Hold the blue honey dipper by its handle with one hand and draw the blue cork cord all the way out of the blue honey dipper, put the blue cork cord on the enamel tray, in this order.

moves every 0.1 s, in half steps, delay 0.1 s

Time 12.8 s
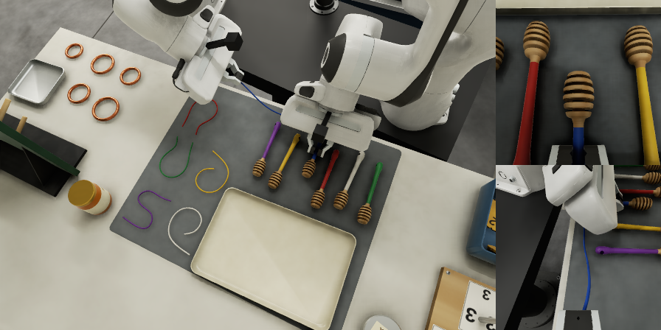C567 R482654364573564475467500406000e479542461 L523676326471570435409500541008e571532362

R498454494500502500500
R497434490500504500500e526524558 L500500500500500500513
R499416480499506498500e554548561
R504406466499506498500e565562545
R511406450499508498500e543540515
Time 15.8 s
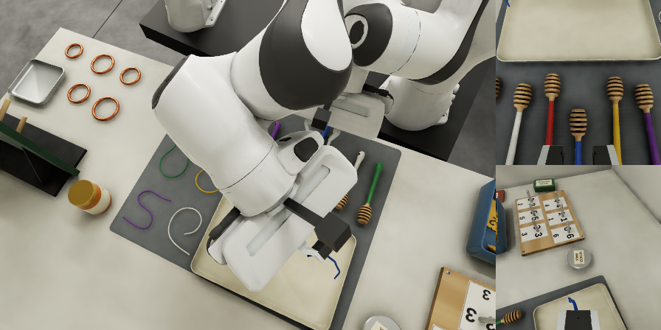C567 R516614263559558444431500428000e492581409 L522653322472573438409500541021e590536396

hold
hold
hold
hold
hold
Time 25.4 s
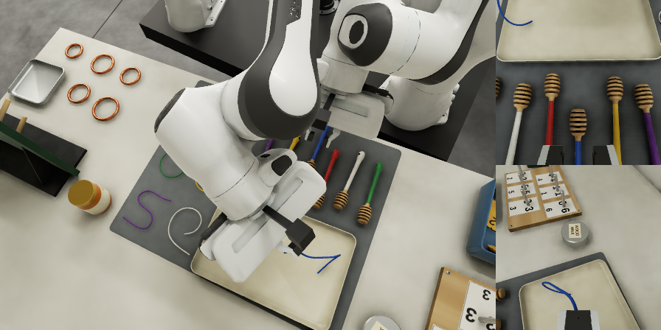C567 R506638268558559444431500428000e494585410 L522653322471573438409500541021e590536396

R439576529503500503500e502506499
R437574530503500503500e499508496
R436572529504500502500e497510493
R436572529505500503500e497512490
R441570529e497512490
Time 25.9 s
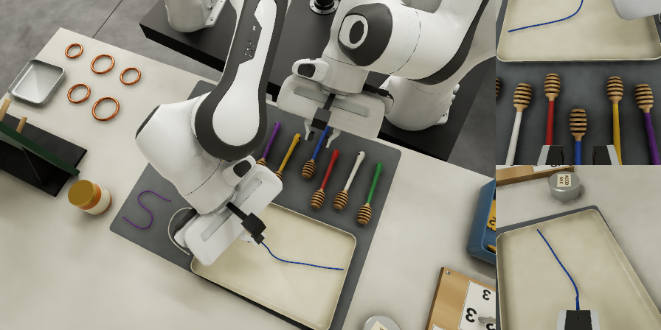C567 R489659276557562446431500428000e494587408 L522653322471573438409500541021e590536396

R450560524503500503500e497512490
R458548518e495512491
R473534514e497510493
R485522510503500500530
R494510502
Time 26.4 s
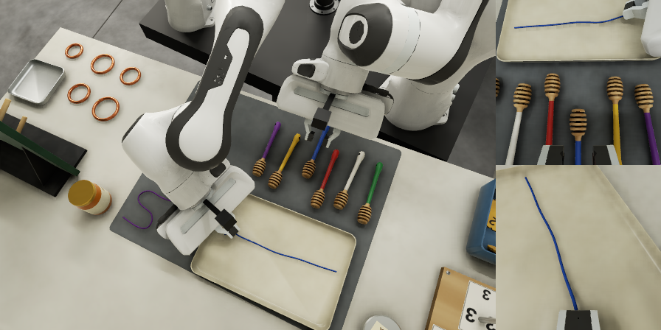C567 R478672281556564447431500428000e493590406 L522653322472573438409500541021e590536396

R497502500
hold
hold
hold
hold
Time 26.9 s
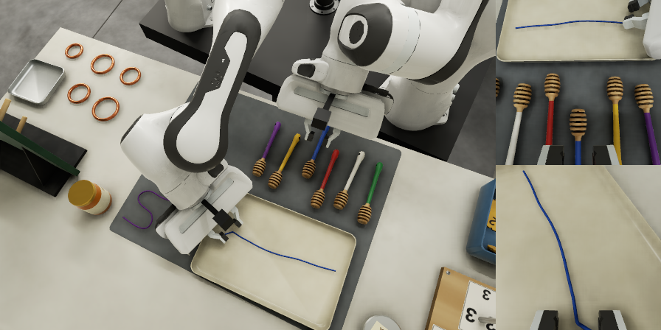C567 R477673281556564447431500428030e493590406 L522653322472573438409500541021e590536396

hold
R498486501
R497466503
R489438509e503464520
R481418518e503452529
R470412529e498442532
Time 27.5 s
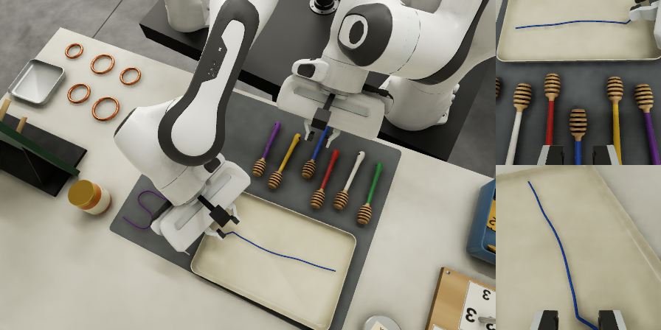C567 R475663283556564447431500428030e493583410 L522653322472573438409500541021e590536396

R465420533e495442532
R471444528e494458525
R482466519
R492486509
hold
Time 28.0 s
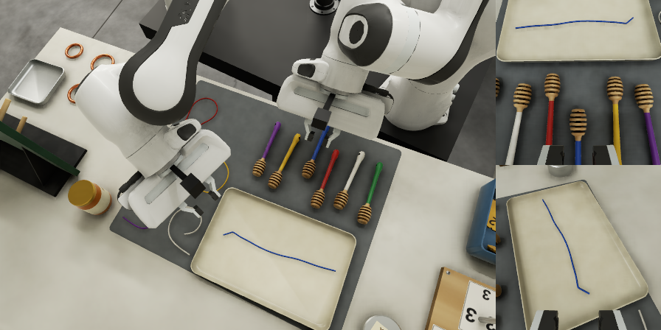C567 R468647290556564447431500428030e492573416 L522653322472573438409500541021e590536396

R500502500
hold
hold
hold
hold
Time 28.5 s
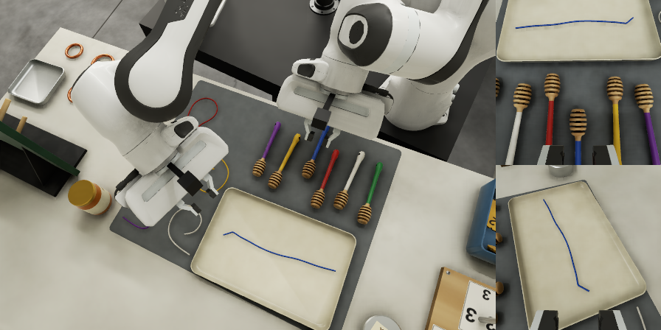C567 R468647290556564447431500428030e492573415 L522653322472573438409500541021e590536396

hold
hold
hold
hold
hold
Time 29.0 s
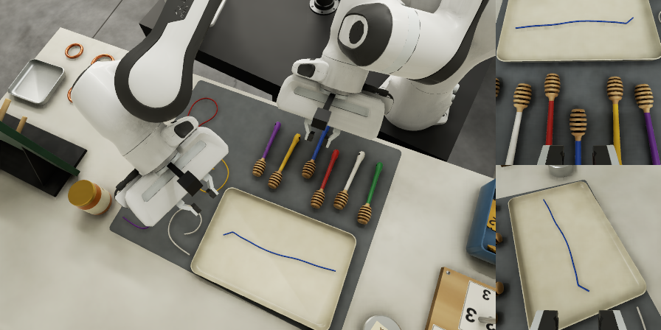C567 R468647290556564447431500428030e492573415 L522653322472573438409500541021e590536396

done
